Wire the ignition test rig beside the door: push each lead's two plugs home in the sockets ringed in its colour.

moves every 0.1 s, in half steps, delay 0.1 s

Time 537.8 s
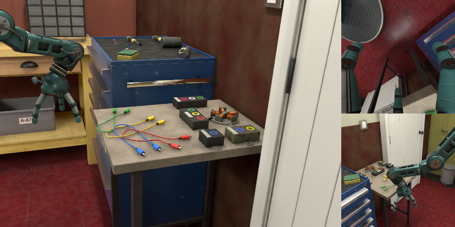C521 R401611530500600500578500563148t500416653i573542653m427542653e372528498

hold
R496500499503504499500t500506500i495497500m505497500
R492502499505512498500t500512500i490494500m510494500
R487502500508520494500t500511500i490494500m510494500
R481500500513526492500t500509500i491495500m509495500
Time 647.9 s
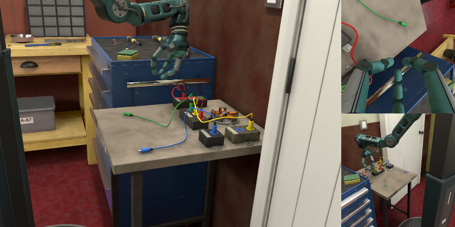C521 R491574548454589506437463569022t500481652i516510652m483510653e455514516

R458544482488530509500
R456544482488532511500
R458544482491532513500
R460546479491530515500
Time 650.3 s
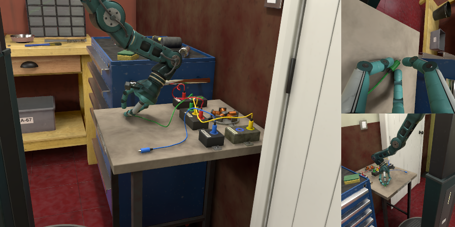C521 R465604532438573530506466594022t500481652i516510652m483510653e453519505

R500502500t500499500
hold
Rm499500500
Rt500498501
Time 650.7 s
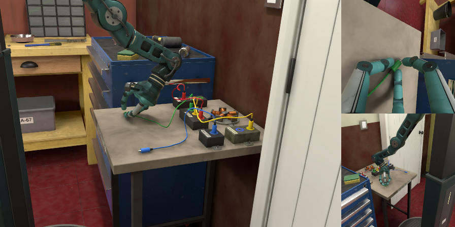C521 R465605532438573530506466594021t500481652i516510652m483510653e454519505

Rt500500501i498499500m502499500
Rt500503501i496498500m504498500
Rt500500501i499500500m501499500
Rt500503499i495497498m506497498
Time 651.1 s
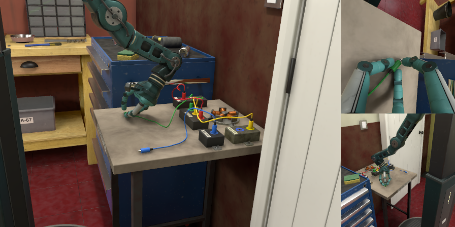C521 R465605532438573530506466594019t500482652i515509652m485509653e454519505

Rt500504498i494497497m506496497
hold
Rt500503499i498499499m503498498
Rm503498499
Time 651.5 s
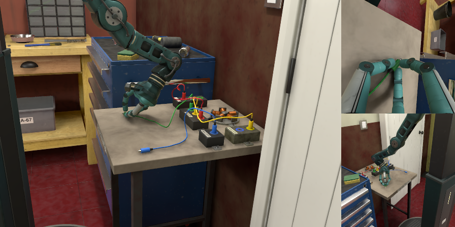C521 R465605532439573530505466594011t500484652i510506650m488507652e454519505

hold
R502496499499500496500m503498499
R506490500498500492500
R509482502495498489500
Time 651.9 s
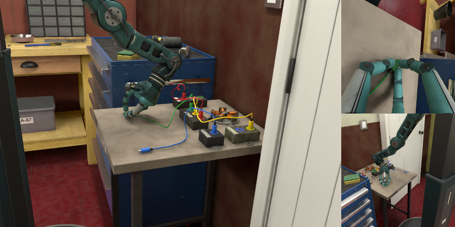C521 R465605532439574530505466594011t500484652i509505650m487507652e453520505

R513474503493498481500
R519472503489496474500
R524474504488496468500
R526478506487496466500
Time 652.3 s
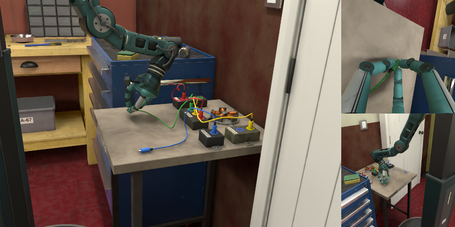C521 R468600532450583524499472596011t500484652i510505650m487507652e445524502

R526484504487494464500
R528488503487494464500
R528490503487496464500
R530494505487496464500
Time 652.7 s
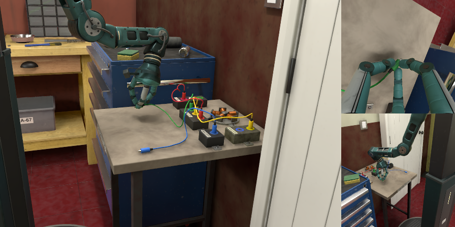C521 R475597533474596514489483598011t500484652i510506650m487507652e437527502

R530498505487496466500
R534502504487494464500
R536504503487494464500
R536506503487496464500
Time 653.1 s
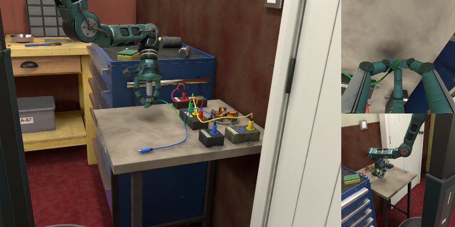C521 R483596533500600503483497598011t500484652i510506650m487507652e434527503

R538508503487496464500
R542512504487496464500
R547514506487496464500
R548516508488496470500
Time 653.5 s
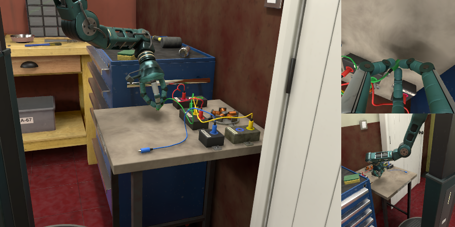C521 R492598534527596493481513597011t500484652i510506650m487507652e433527506

R546516509490496476500
R537512509494498483500
R527508508495498489500
R515504502498498492500
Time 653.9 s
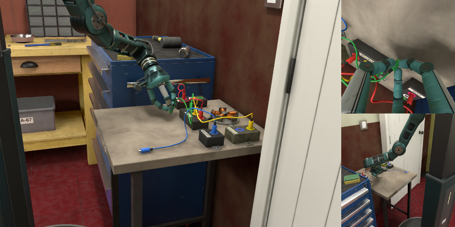C521 R502601535544589487482523596011t500484652i510506650m487507652e438523514

hold
R499500498500500500500
hold
hold
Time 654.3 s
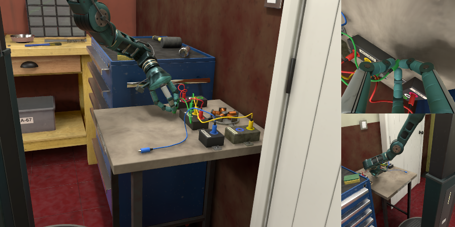C521 R505602536548587486482525595011t500484652i510506650m487507652e439521516

R508500500502500506500
R516502498503500512500
R517502495504500514500t500502500i501501501m502498499
R513500495504500514500t500501500m502498499
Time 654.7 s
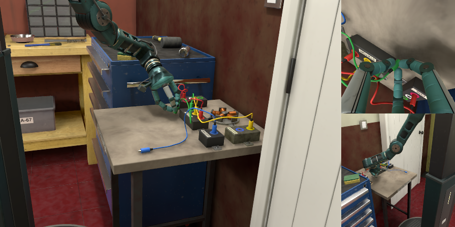C521 R506602536544589487481523595011t500484652i510506650m487507652e441521516

R515498496502500510500i502501501m501498499
R517500496504502507500m501498499
R517502496504502507500m500499500
R513504493502500510500i501501501m501498500
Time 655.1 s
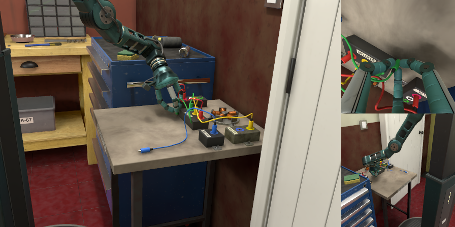C521 R508602536537592490479519596013t500484652i511506651m487508652e445519516

hold
hold
Rm502499499
hold
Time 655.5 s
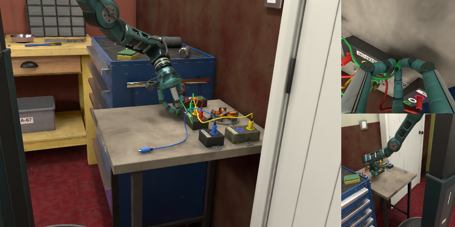C521 R509602535532594491478517596013t500486652i513507652m487508653e446519516

Rt500502499i496497498m505497497
R502500499t500512494i483490491m517490490
R501496502t500523486i471483478m529483477
R495484503t500529480i464479467m536479466
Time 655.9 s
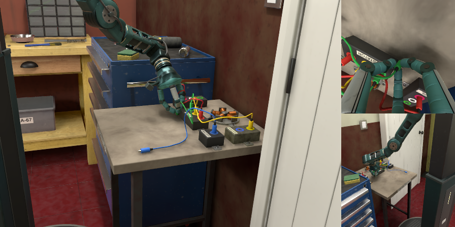C521 R509603535532594491478517596011t500486652i512507652m488507652e446519516

R489470505498496501500
R483454506499492502500t500523485i470483475m531482474
R482436509499488502500t500519489i474485481m527484480
R489420513497478505500t500520488i473484479m529483478
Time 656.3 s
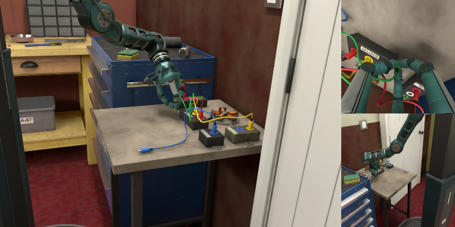C521 R507596536532594491475517595007t500489650i510506651m489506651e442522512

R502410522496468507500t500523485i469482474m532482473
R521416534494464508500t500526482i466481470m535480469
R539426546494464508500t500527481i465480468m536479467
R552432557494464510500
